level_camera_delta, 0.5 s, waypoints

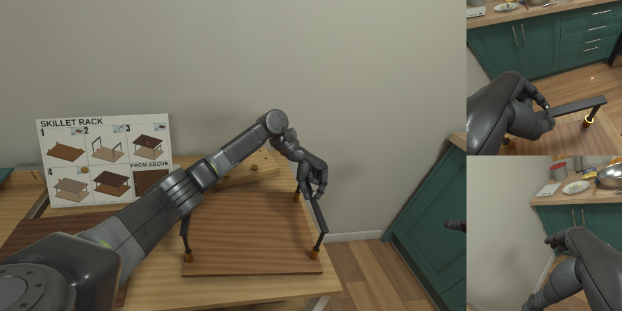R 450 350 252, -22 58 79, 96 0 27, 96, tips 15 -12 123, 21 106 124, 4 106 125, -13 107 122, -28 104 102. L 215 465 412, 5 85 -52, -100 0 -9, 6, tips 15 -32 125, 16 -60 126, 7 -45 62, -10 -43 56, -22 -42 51. Base. Head 30 38. Camera 1134, 0 62 78, 100 0 0

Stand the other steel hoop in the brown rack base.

R500500500 L499470501500498500517t500514500i499485500m500501504r500501503l500501503 B500500500
